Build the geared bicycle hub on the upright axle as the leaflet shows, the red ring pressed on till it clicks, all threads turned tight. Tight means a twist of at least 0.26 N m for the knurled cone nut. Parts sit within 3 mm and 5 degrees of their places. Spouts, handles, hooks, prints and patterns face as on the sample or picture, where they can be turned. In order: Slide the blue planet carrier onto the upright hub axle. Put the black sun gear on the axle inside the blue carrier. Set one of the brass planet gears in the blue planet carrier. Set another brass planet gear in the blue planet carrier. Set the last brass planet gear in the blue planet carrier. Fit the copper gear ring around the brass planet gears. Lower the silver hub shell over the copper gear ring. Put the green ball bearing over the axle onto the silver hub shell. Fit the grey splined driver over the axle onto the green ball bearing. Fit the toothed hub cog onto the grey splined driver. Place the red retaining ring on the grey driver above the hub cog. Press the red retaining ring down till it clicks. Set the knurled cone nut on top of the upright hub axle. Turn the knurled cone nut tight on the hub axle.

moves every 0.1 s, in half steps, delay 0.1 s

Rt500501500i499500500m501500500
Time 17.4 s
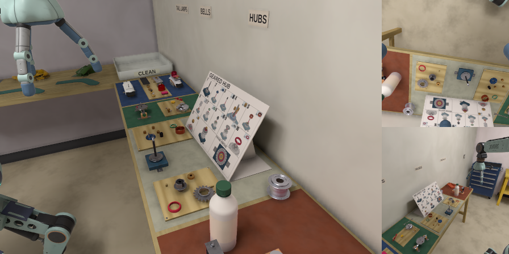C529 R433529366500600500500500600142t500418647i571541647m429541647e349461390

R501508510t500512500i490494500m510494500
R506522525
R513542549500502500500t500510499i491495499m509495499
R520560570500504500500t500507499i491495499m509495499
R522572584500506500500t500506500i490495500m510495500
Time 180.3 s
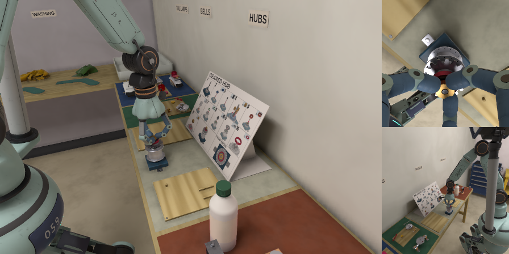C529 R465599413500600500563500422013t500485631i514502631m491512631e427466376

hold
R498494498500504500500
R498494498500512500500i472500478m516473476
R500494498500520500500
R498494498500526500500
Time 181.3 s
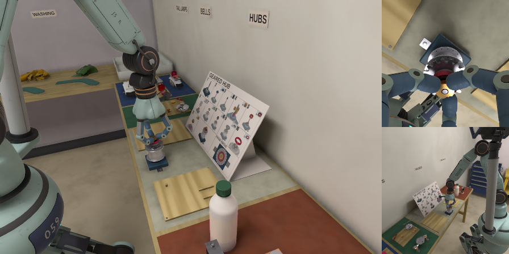C529 R465598413500600500547500412013t500485631i514502631m490512631e427466376

R498494498500518500500t501518486i471503478m515471475
R498494498500530500500
R498494498500524500500
hold
hold
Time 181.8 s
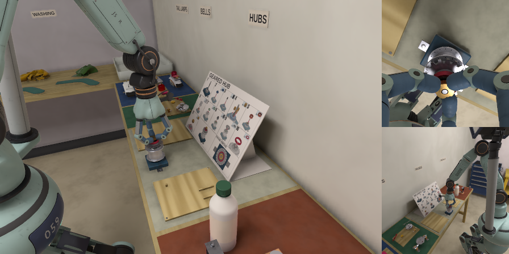C529 R465598413500600500535500406013t500485631i513503631m490512631e428466376

Rt501514490i476502483m514476480
Rt500505497i492499496m507492495
Rt500499500i501500500m500500501
Rt500497500i502502500m498501500
Rt500496499i503503499m495501499
Rt500488500i510510499m487504499
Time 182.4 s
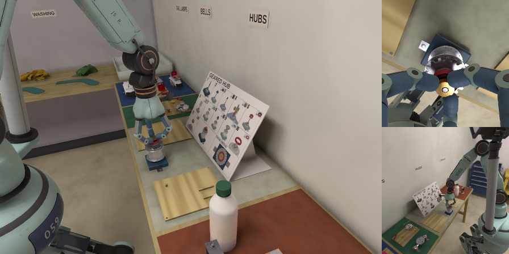C529 R465598413500600500534500406019t500482632i517503632m489514632e427466376

R500500500t500490501i511511500m487502500
Rt500494501i506508501m491500501
Ri501504501m497499501
hold
Ri499500500m500499500
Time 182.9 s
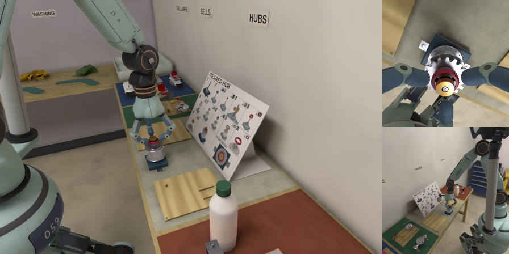C529 R465598413500600500534500406040t500472633i525514632m476514632e427466376

Ri499500500
R500498500
R505484505
R510466511t500495501i505503503m495503503
R515444518t500492508i513508514m487508514
R522426525t500493508i504502502m496503502
R524420529t500490509i510506508m490506508
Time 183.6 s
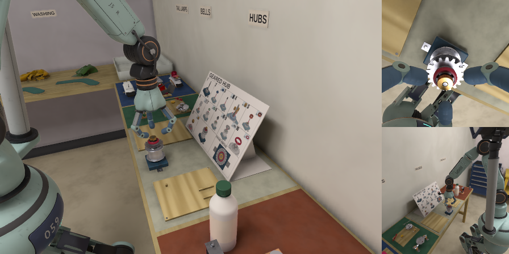C529 R467588416500600500534500406057t500466638i533519641m467519641e422463373

R522426525i504502503m496502503
R517442520t500485505i514508506m486508506
R510466513t500483503i513508503m487507503
R507484507
R502494502m494503500
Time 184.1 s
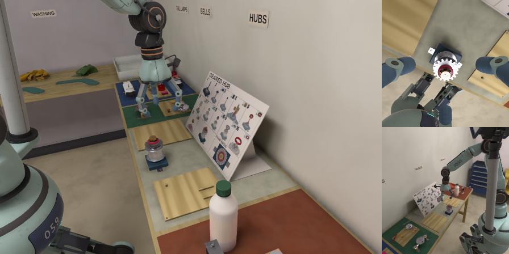C529 R472573422500600500534500406095t500444647i548528647m452528647e420461371

Ri502501500
hold
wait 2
R500502500
R502504500
R502504500
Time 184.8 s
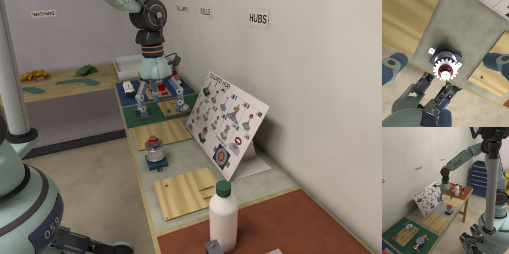C529 R472573422500600500534500406099t500442647i550529647m450529646e420461371

hold
hold
hold
hold
hold
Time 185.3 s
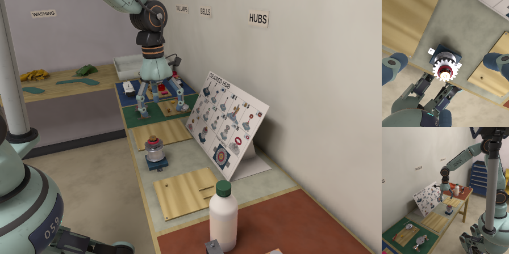C529 R472573422500600500534500406099t500442647i550529647m450529646e420462372

hold
hold
hold
hold
hold
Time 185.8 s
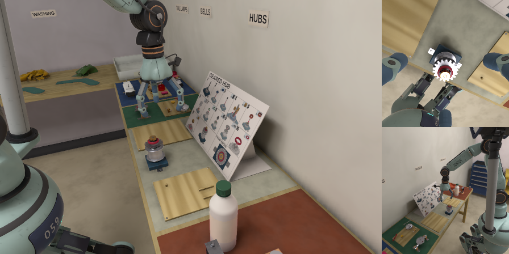C529 R472573422500600500534500406099t500442647i550529647m450529646e420462372

done
